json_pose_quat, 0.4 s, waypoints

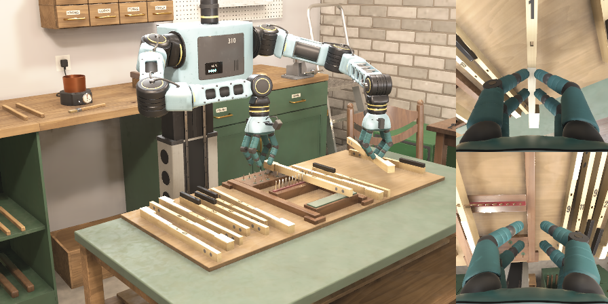R 449 -119 128, 11 -7 -99, 0 -100 7, 24, tips 19 -20 131, 19 20 131, -19 20 131, -19 -21 131. L 569 261 100, 1 0 -100, 50 86 0, 6, tips 19 11 130, 19 -12 131, -19 -11 131, -19 11 131. Base. Camera 1696 -1213 652, -76 59 -29, 62 78 -2
{"right": {"position": [0.449, -0.119, 0.128], "rotation": [0.034, 0.998, 0.000, 0.054], "gripper": 0.024, "thumb": [0.019, -0.020, 0.131], "index": [0.019, 0.020, 0.131], "middle": [-0.019, 0.020, 0.131], "ring": [-0.019, -0.021, 0.131]}, "left": {"position": [0.569, 0.261, 0.100], "rotation": [0.004, 0.260, 0.966, -0.001], "gripper": 0.006, "thumb": [0.019, 0.011, 0.130], "index": [0.019, -0.012, 0.131], "middle": [-0.019, -0.011, 0.131], "ring": [-0.019, 0.011, 0.131]}, "base": [0.000, 0.000, 0.000]}

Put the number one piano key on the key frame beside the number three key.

{"right": {"position": [0.457, -0.248, 0.128], "rotation": [0.042, 0.997, -0.002, 0.059], "middle": [-0.019, 0.021, 0.131]}, "left": {"position": [0.542, 0.219, 0.123], "rotation": [0.001, 0.497, 0.868, 0.002], "gripper": 0.000, "thumb": [0.019, -0.012, 0.116], "index": [0.019, 0.025, 0.105], "middle": [-0.019, 0.026, 0.105], "ring": [-0.019, -0.025, 0.105]}, "base": [0.000, -0.001, 0.001]}
